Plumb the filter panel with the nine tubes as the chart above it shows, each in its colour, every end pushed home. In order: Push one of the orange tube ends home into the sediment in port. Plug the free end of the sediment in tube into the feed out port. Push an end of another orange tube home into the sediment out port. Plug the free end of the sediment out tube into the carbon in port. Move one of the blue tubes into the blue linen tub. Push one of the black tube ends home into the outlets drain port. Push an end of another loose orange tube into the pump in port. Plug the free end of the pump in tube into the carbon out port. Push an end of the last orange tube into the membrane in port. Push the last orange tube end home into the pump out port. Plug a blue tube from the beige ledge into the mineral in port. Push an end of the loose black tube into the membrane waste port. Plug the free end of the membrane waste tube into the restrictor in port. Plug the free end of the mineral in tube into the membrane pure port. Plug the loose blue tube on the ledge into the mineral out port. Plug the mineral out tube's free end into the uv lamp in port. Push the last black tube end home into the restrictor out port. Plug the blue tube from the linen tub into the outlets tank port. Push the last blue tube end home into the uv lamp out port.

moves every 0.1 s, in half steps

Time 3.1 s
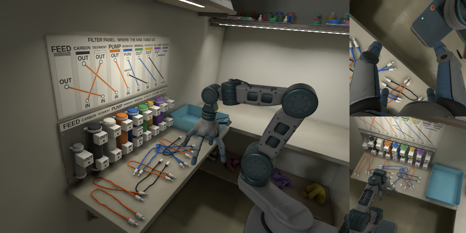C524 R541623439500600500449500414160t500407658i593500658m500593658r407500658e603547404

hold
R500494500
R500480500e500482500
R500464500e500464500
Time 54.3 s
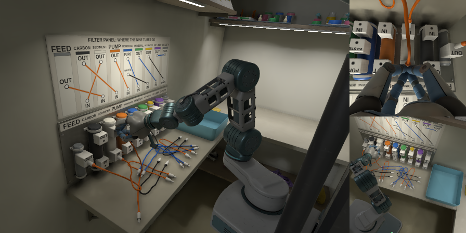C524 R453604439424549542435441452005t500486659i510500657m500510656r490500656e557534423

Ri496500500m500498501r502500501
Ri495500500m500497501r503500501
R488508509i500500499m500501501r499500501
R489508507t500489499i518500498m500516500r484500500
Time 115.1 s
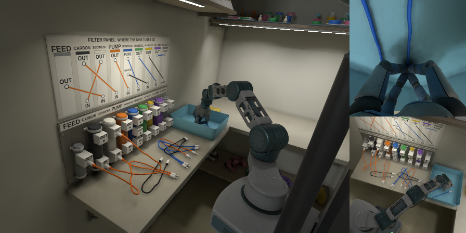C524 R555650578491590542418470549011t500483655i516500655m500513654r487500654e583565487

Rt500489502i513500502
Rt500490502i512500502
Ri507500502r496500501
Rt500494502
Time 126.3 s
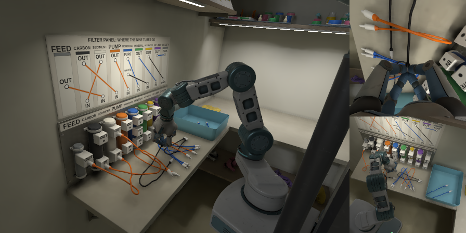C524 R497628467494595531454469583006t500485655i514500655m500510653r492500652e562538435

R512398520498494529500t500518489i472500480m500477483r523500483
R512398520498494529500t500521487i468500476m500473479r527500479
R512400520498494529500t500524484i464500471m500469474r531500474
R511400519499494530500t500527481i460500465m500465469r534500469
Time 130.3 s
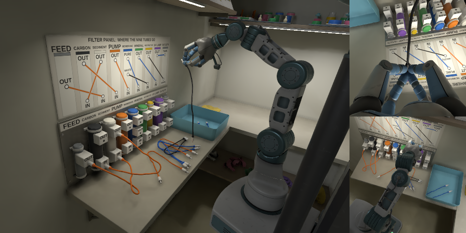C524 R517537503431557544429434474005t500485655i514500655m500509652r492500652e610531432

hold
hold
hold
hold
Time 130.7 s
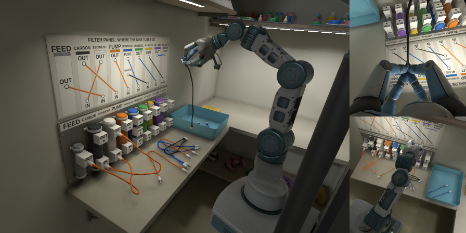C524 R517537503431557544429434474005t500485655i514500655m500509652r492500652e610531432

hold
hold
hold
hold
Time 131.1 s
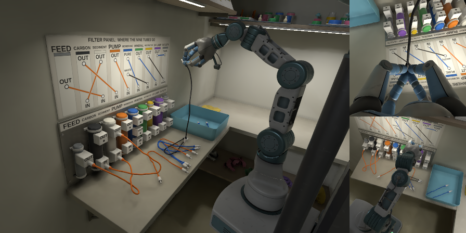C524 R517537503431557544429434474005t500485655i514500655m500509652r492500652e610531432

hold
hold
hold
hold
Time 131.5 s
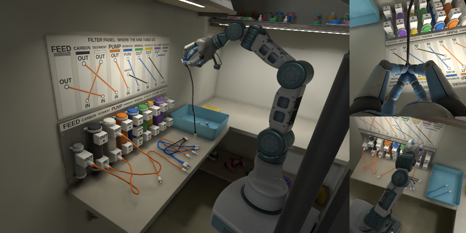C524 R517537503431557544429434474005t500485655i514500655m500509652r492500652e610531432

hold
hold
hold
hold
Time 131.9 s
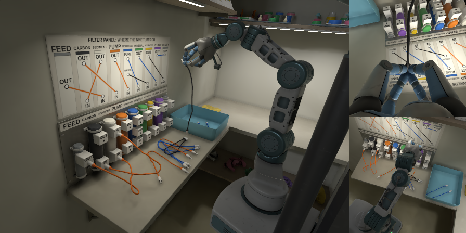C524 R517537503431557544429434474005t500485655i514500655m500509652r492500652e610531432

hold
hold
hold
R509500515506498495500
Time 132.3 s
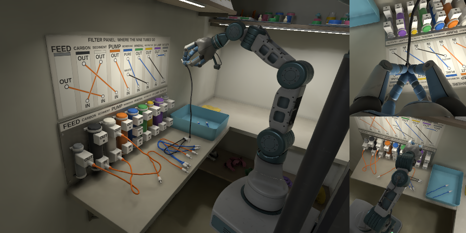C524 R517537503431557544429435473005t500485655i514500655m500509652r492500652e610531432

R521500534514496488500
R536500564524492478500
R549500586535488469500t500523485i466500473m500471476r528500476
R557500603539486462500t500526482i462500467m500467471r532500471
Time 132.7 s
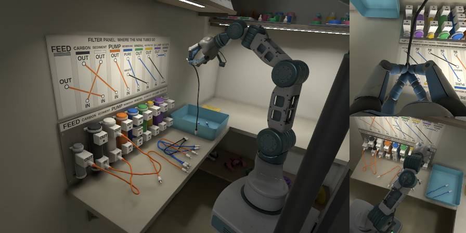C524 R526537518438559551422455457005t500485654i514500655m500509652r492500652e608531436

R562500606541484461500t500529479i458500462m500464466r536500466
R562500609541484461500t500530477i457500459m500462463r537500463
R564498610539484459500m500463464
R562498609539484457500r537500464
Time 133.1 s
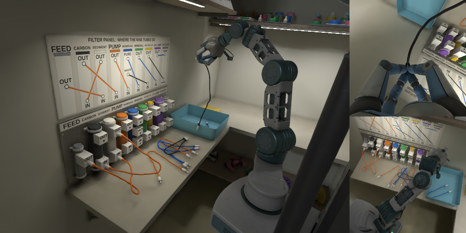C524 R540537541449560561421495439005t500485654i514500655m500509652r493500652e604534447

R561500608539486457500e487518556
R554508597532486459500e488520551
R543522584523488464500e486516545
R514550557508494473500e482508524
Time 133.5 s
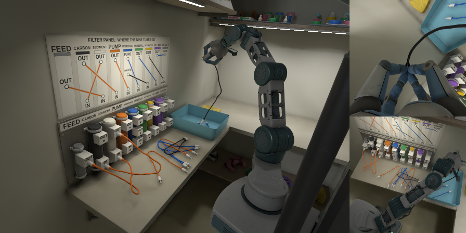C524 R550541561459561568431528434005t500485654i514500655m500509652r493500652e601538459

R488580529492498484500e479504507
R469600504482502491500e478502503
R461612495474506495500e475506506
R459618491472506496500t500527481i460500465m500466469r533500469e473508512
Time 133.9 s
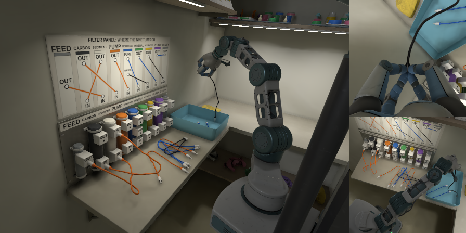C524 R544563562464573559432523431005t500485654i514500655m500509652r493500652e597539461

R459618488472506496500t500530478i457500460m500463464r537500464
R458616482472506496500t500526482i461500467m500467471r532500471
R459614478475504496500t500524484i464500471m500470475r530500475
R459612465478504498500t500521487i468500476m500474480r526500480
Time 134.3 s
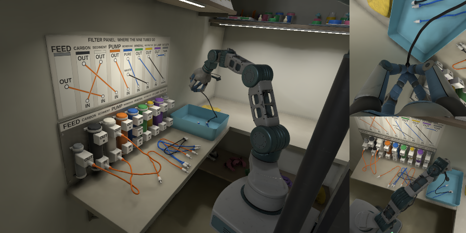C524 R535589558468583545430511430005t500485654i514500655m500509652r493500652e591541465

R461610452480506500500t500524483i464500470m500469474r530500474
R463606441477518507500t500527481i460500465m500466469r534500469
R464606436470528512500t500530477i457500459m500462463r537500463
R464606436463538515500
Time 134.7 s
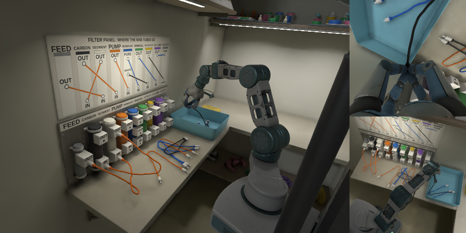C524 R528612545469589534419494441005t500485654i514500655m500509652r493500652e587542464

R461604436461542515500m500463464r537500464e479518514
R460600441466538511500e476522517
R464588452471532508500
R463564469481522505500
